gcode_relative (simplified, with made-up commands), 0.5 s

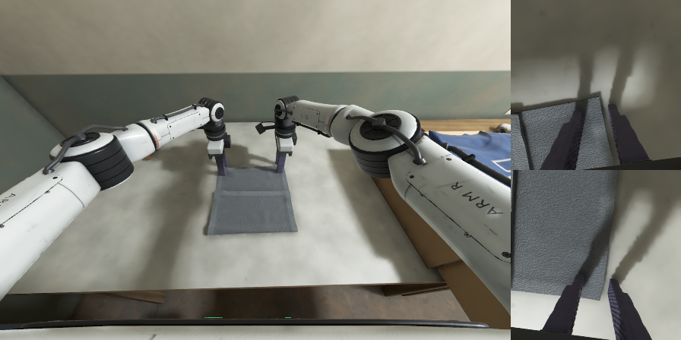R 625 -99 815, 0 0 -100, 100 2 0, 37. L 612 131 815, 0 0 -100, 100 2 0, 37. Base. Head 0 49. Camera 147 0 1334, 66 0 -75, 0 -100 0

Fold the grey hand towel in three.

T1 G91 G1 X-5.0 Y0.0 Z-0.6 A0.0 B-0.3 C0.4 S22.3
T2 G91 G1 X-5.2 Y0.5 Z-0.2 A0.0 B0.0 C0.0 S22.7
